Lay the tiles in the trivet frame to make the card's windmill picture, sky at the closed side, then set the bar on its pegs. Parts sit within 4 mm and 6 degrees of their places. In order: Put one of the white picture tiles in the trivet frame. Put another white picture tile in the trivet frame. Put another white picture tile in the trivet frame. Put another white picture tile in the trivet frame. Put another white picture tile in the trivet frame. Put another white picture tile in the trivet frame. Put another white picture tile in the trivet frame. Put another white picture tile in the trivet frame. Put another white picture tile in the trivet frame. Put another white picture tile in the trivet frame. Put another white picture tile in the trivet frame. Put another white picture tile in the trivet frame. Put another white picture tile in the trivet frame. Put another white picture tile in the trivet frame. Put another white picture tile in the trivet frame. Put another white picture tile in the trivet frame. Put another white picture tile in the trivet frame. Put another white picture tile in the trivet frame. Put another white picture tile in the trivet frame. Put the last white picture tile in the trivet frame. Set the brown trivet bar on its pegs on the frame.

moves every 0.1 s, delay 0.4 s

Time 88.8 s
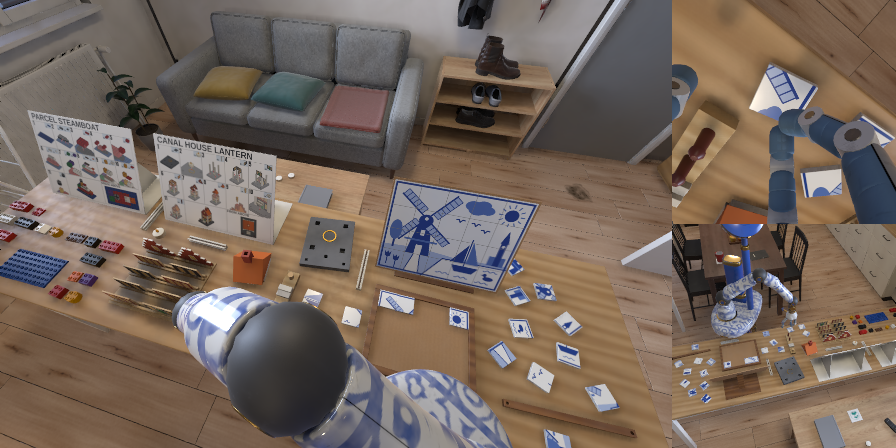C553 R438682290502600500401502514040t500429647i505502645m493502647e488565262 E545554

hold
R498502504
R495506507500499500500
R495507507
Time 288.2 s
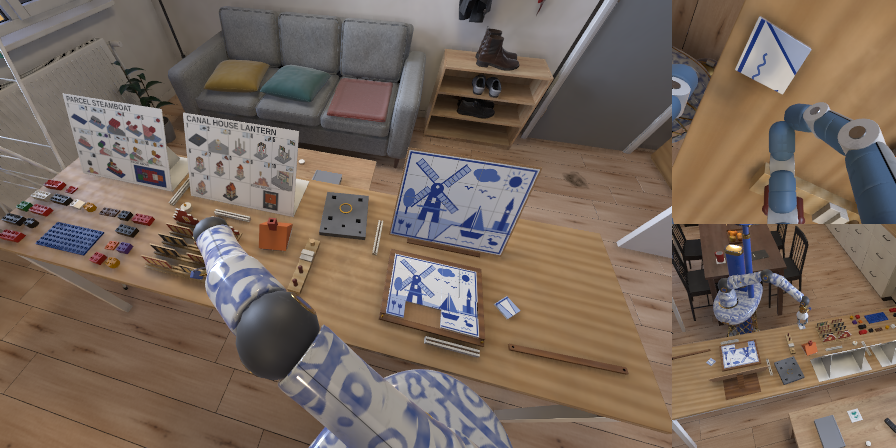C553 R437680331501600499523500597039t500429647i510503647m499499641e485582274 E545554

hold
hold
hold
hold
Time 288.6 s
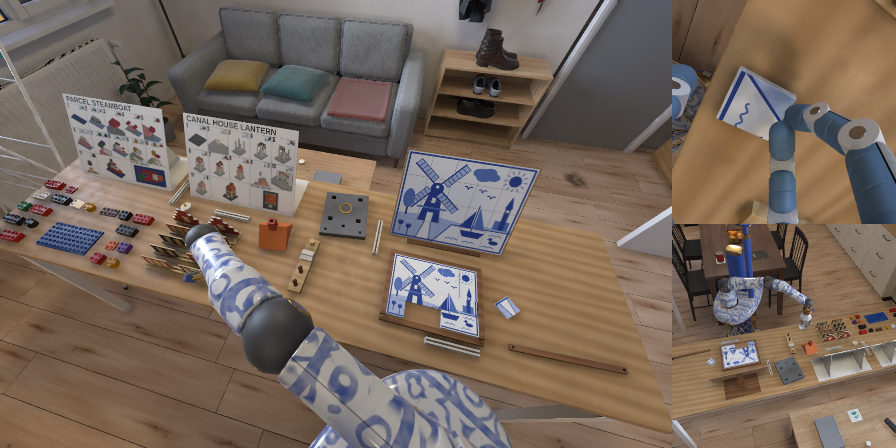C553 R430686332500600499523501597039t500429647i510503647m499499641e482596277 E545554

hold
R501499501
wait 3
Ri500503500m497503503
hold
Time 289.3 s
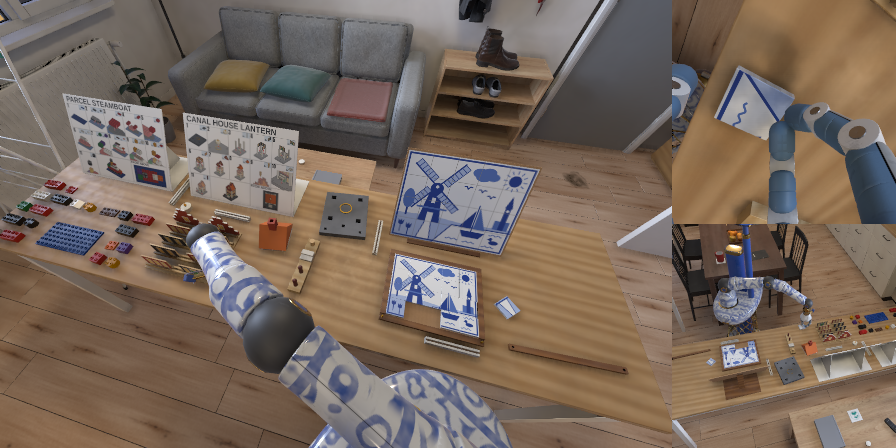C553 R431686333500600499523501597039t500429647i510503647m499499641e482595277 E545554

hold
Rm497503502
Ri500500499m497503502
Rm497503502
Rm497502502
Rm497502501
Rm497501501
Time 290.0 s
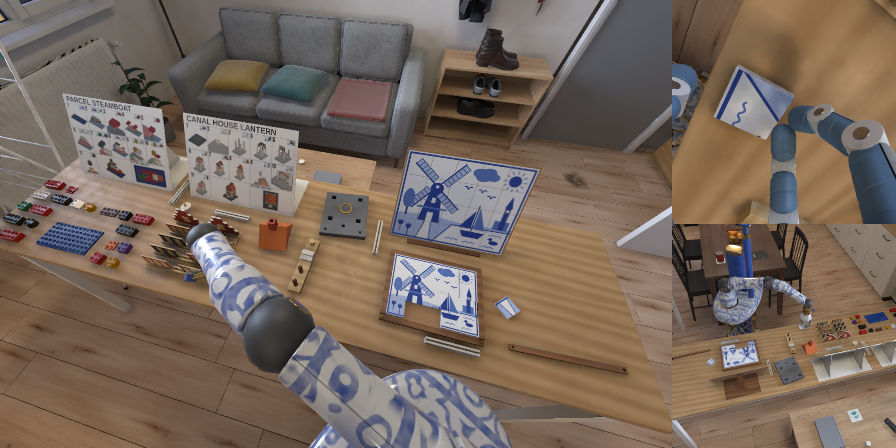C553 R431686333500600499523501597043t500429647i510506647m495503644e482595277 E545554

hold
hold
Ri498499500m502499500
Rm502499500
hold
Ri498499500m502499500
hold
Ri499499500
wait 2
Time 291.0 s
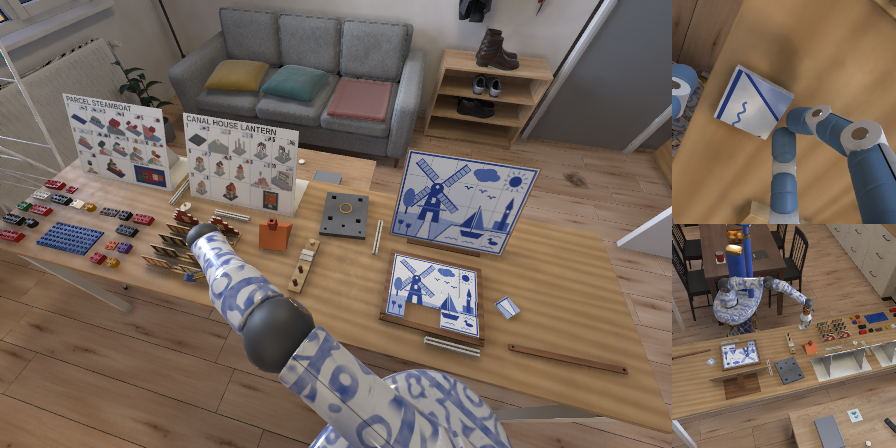C553 R431686333500600499523501597043t500429647i508504647m493504647e482596277 E545554

hold
Ri496498498m504498498
hold
Ri496498498m504498498
Ri496498498m504498498
hold
hold
Ri496499498
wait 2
R504502502
R509505504
R509506504
R506507503
R503508501
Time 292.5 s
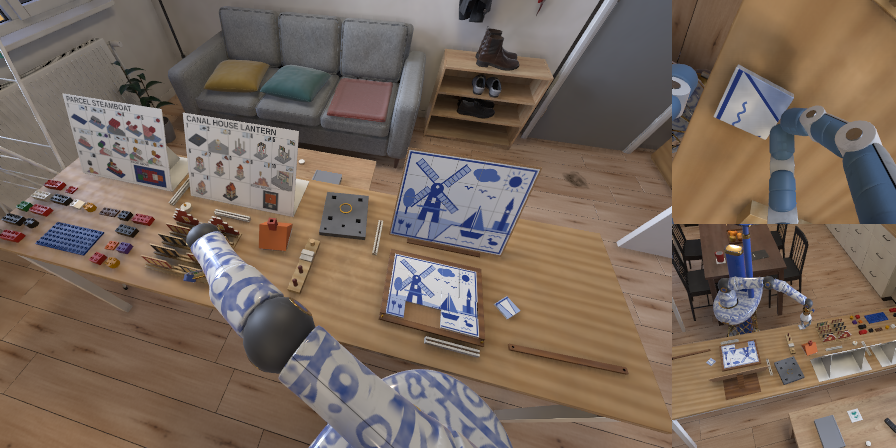C553 R431686333500600499523501597040t500429647i507502646m494502646e482596277 E545554

R501509501
R500508500
R500505500
hold
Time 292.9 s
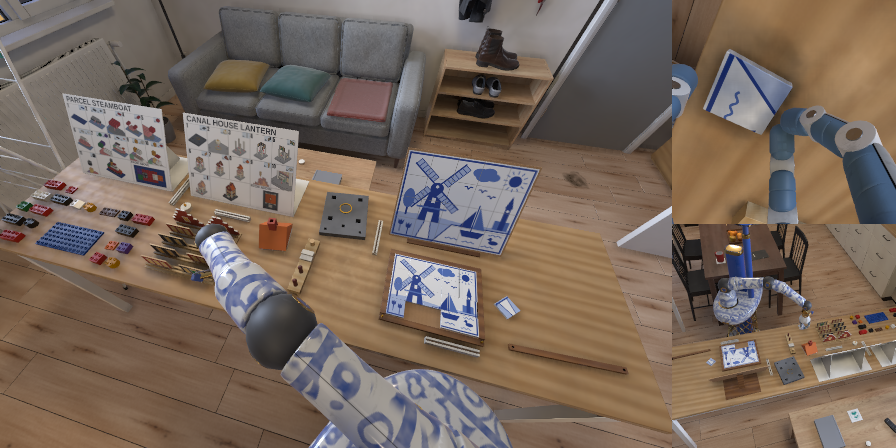C553 R434689334500600499523501597040t500429647i507502646m494502646e483595278 E545554

hold
hold
Rt500507501
hold
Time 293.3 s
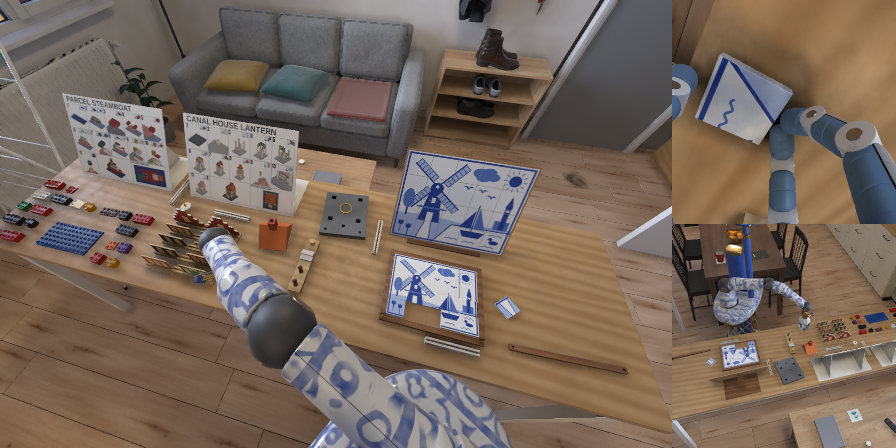C553 R434692334500600499523501597040t500429647i507502646m494502646e483597278 E545554

Rt500507501
Rt500507501
Rt500507501
Rt500507501
Rt500507501
Rt500507500
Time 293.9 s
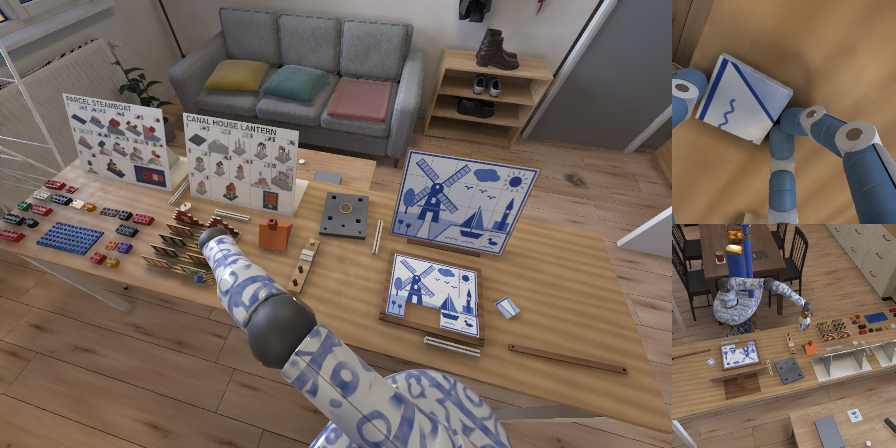C553 R434692334500600499523501597036t500436648i507502646m494502646e483597278 E545554

hold
Rt500506500
hold
hold
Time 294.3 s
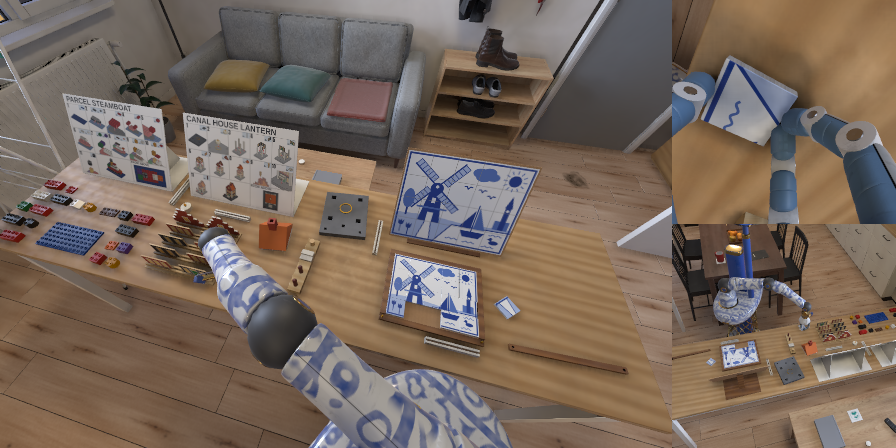C553 R434692334500600499523501597033t500440649i507503646m494503646e483597278 E545554

R504490499
R510478498
R523467496
R538465493
R552471490e518444486
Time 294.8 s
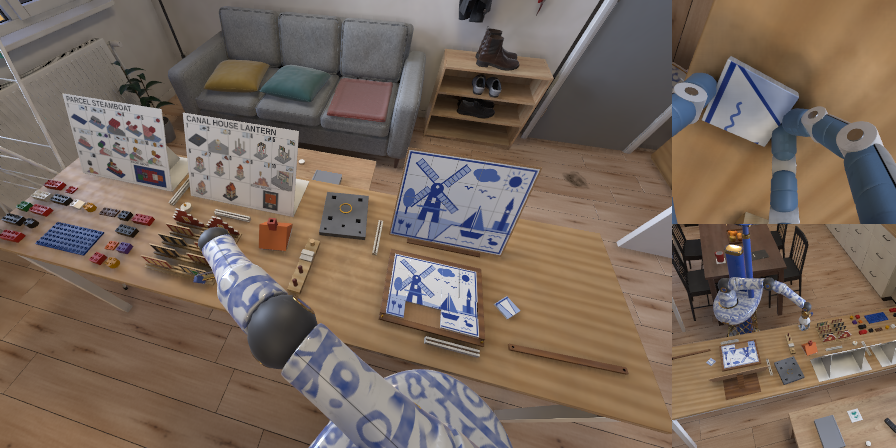C553 R435691334500600499523501597033t500442648i507504646m494504646e483595278 E545554

R561481489500501499500
R565489488
R566494488
R567496488
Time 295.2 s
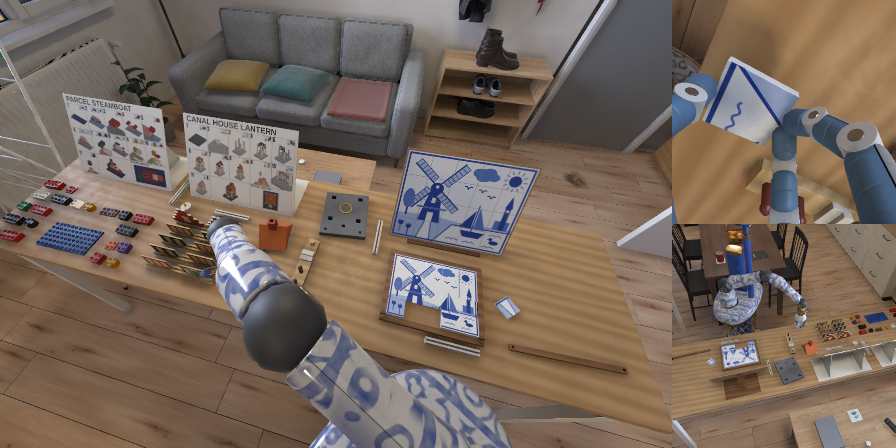C553 R446679332499600500523500597033t500442648i507504646m494504646e487580275 E545554

R567497487
R567498488499501499500
R567499488
R567499488
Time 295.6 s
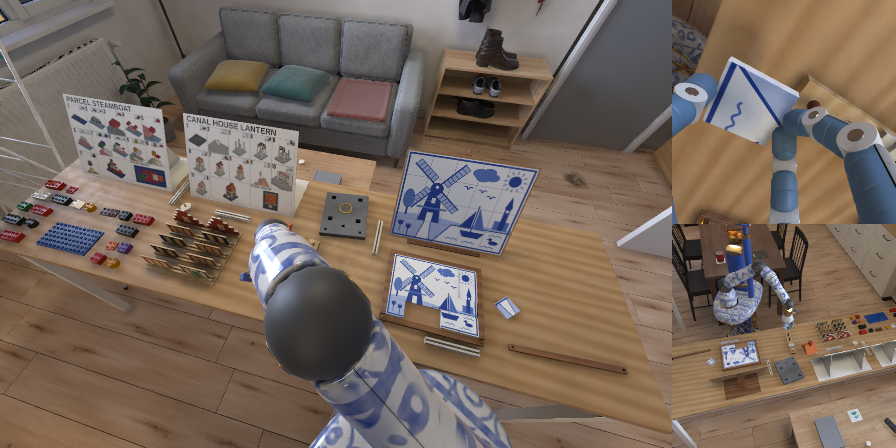C553 R473675327499600500524500597033t500442648i507504646m494504646e498561271 E545554

R567500488e530486501
R567501488
R566501488499501499500
R567501488
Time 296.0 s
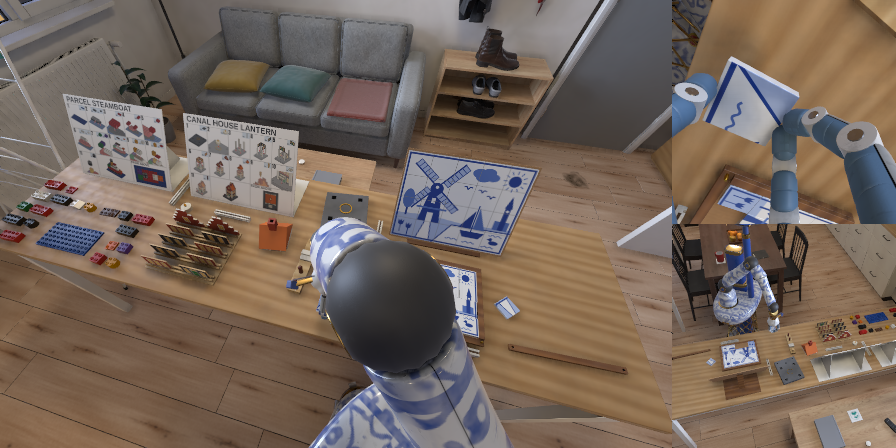C553 R501674321499600500525500597033t500442649i507504646m494504646e512550270 E545554

R566503488
R566505487
R564507488500501500500
R556513490
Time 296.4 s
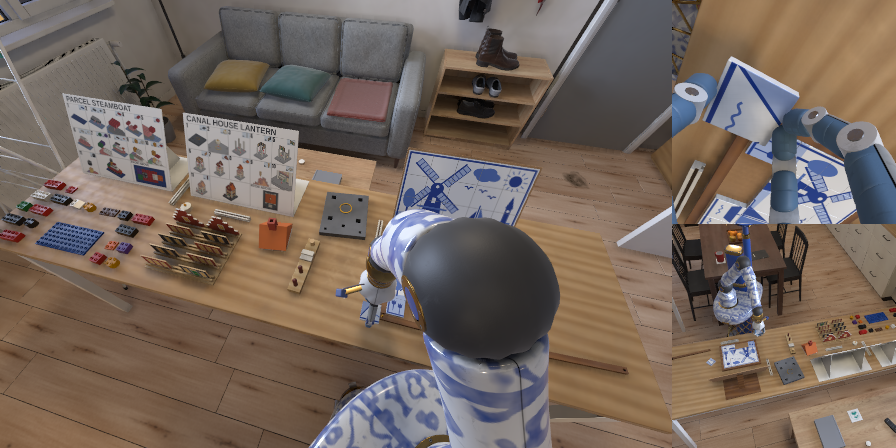C553 R529674316500600500525500597033t500442648i507504646m494504646e526544271 E545554

R545518492
R530520497
R517518501
R506511502
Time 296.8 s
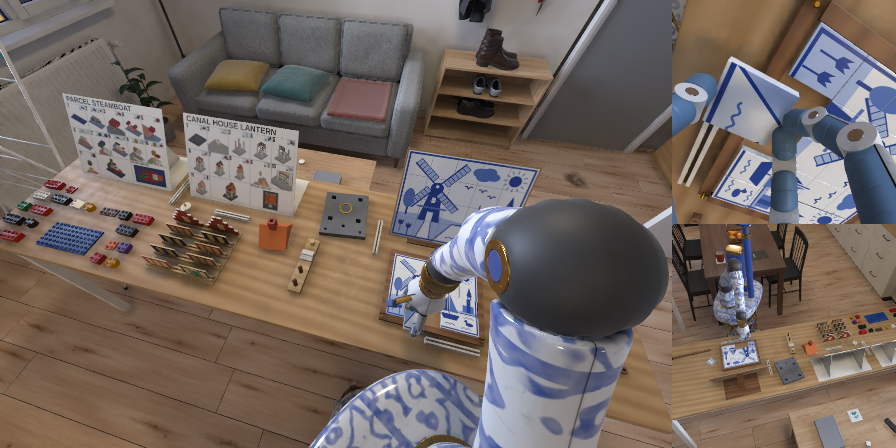C553 R557677310499600500526500597033t500442649i507504646m494504646e542542274 E545554

hold
hold
hold
hold
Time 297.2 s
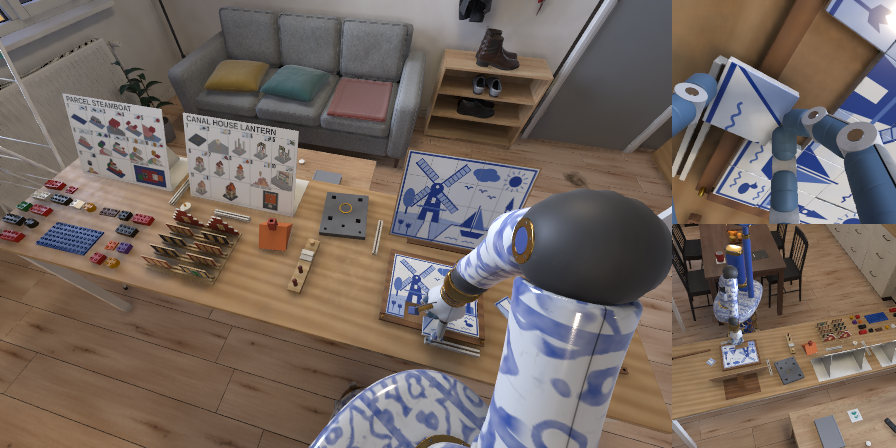C553 R568685309499600499526501597033t500442649i507504646m494504646e553547281 E545554

R501501504496500500500
R503503507492500500500
R503505508493500500500
R502505507
R501505504
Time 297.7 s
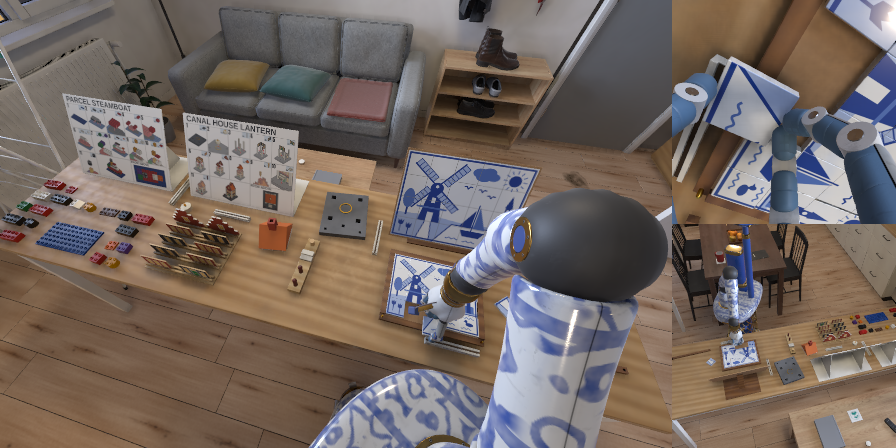C553 R568685309499600500526501597033t500442649i507504646m494504646e553548281 E545554

R501506502
R501505501
R502503500
R502501499
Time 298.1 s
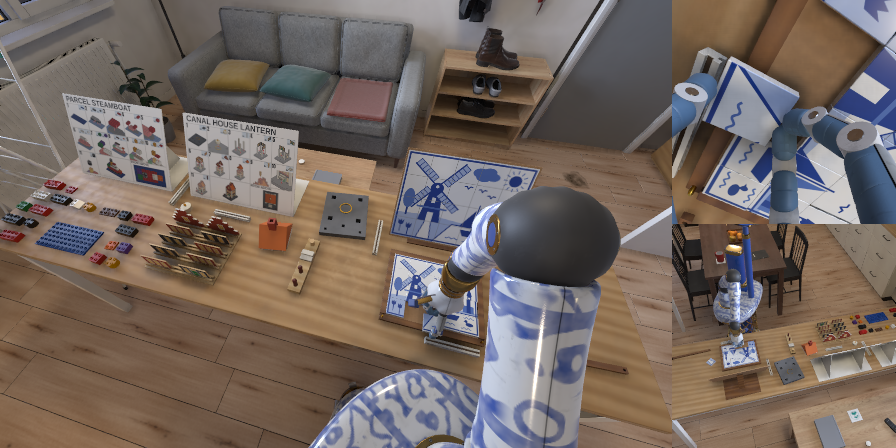C553 R569687312499600491526509596033t500442649i507504646m494504646e551552286 E545554

R503501499
hold
R502501499i496498498
R502501499500500499500i497499499
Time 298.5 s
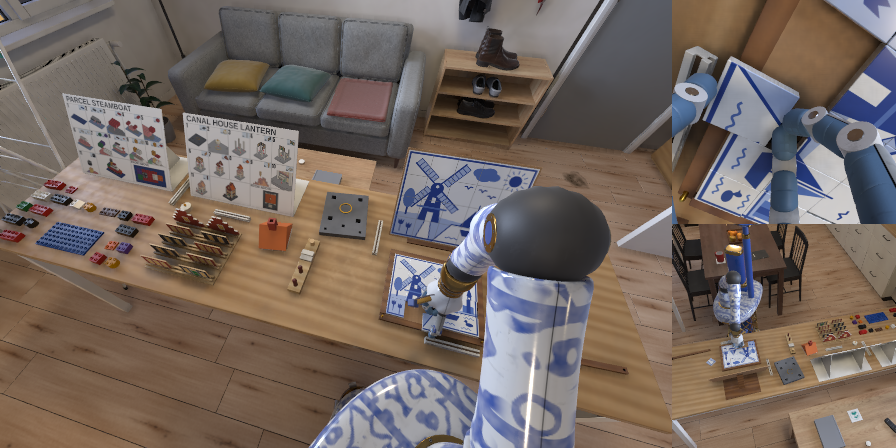C553 R570689313499600491526508596033t500442649i507504646m494504646e552553288 E545554

hold
hold
Rt500494499
hold
